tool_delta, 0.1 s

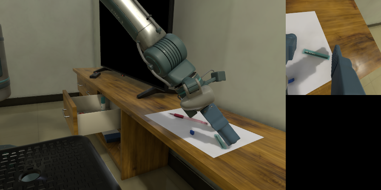R 215 210 417, 66 74 -13, -9 -9 -99, 79. Camera 704, 1 26 97, 100 -3 0

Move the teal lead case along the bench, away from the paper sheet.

R498499502500500500500
